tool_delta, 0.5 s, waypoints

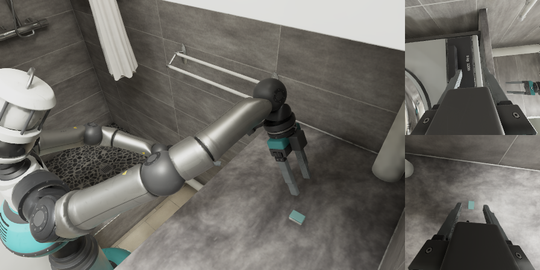R 194 533 427, 34 89 -30, -65 -1 -76, 52. L 2 757 738, 98 0 -20, 0 -100 -1, 52. Camera 1579, -5 65 75, 100 7 0

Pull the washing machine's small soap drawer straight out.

R468499562 L500431501
